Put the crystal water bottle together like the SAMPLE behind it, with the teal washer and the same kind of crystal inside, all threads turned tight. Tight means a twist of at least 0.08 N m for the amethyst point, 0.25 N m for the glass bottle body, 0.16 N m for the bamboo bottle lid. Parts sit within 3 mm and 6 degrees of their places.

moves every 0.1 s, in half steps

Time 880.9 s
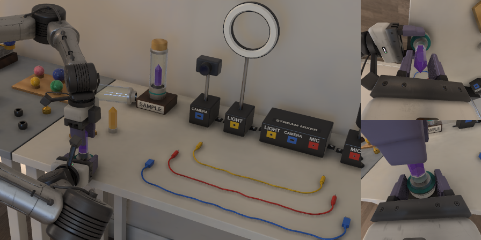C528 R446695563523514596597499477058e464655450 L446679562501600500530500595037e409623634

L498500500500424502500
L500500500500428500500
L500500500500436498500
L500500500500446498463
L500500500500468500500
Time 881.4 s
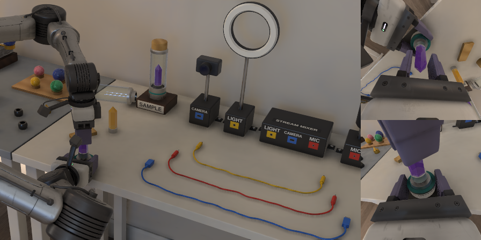C528 R446695563523514596597499477058e464655450 L446679562500600501469500595037e409624634

hold
hold
hold
hold
hold
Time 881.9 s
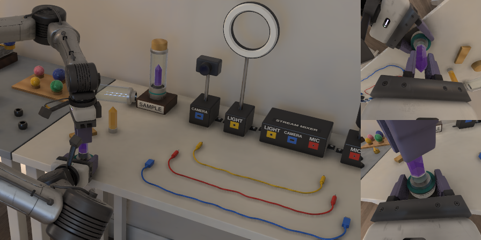C528 R446695563523514596597499477058e464655450 L446679562500600500465500594022e409624634

hold
L500500500500508500500
L500502500500544500500
L500502500500586500500
L500502500500608500500e502490498
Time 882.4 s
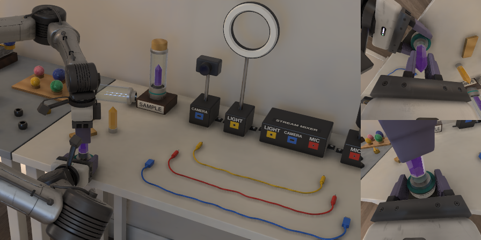C528 R446695563523514596597499477058e464655450 L446679562500600500485500599022e409624634

L500502500500612500500
L498502500500612500500
L498502502500612500500
L500502502500612502500e500492500
L500502502502612502500
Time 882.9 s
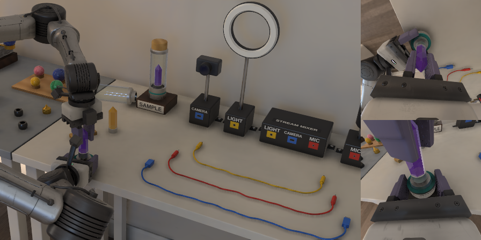C528 R446695563523514596597499477058e464655450 L446679561500600499582500557022e409622634

L500502502502610500500
L500502502502610500500
L500502502502612500500
L500502502502612500500e502492500
L500502502502612500500
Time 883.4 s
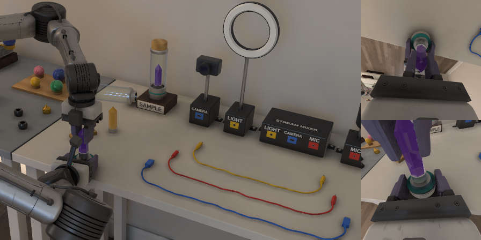C528 R446695563523513596597500477058e464655450 L446679561500600500592500461022e409621634

L502502502502612500500
L502502502502612500500
L502504502502612500500e502494498
L502504502500614500500
L502504502500612500500
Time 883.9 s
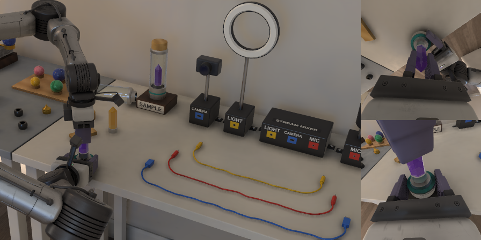C528 R446695563523513596597500477058e464655450 L445679561500600500515500401022e409620634

L502504502502612498500e500494500
L502504500502612498500
L502504500500612500500
L502504500500604500515
L502504500500566500500
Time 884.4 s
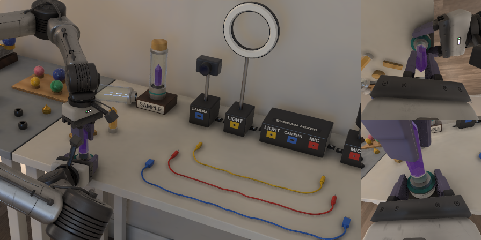C528 R446695563523514596597500477058e464655450 L445679562500600500426500433022e409620634

L502504500500526500500
hold
hold
hold
L500498498500456500500e500494500
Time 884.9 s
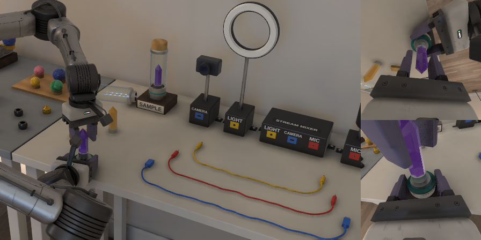C528 R446695563523514596597499477058e464655450 L446679562500600500418500442037e410620634

L500498498500410500500
L500500500502390500500
L500500500502388500500
L500500500500390500500e500500500
L500500500500390498500
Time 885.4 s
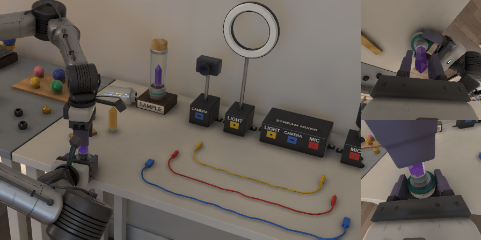C528 R446695563523514596597499477058e464655450 L446679562500600500505500400037e410620634

L500500500500388498500
L500500500500388500500
L500500500500388500500e500500500
L500500500500390500500
L500500500500390500500
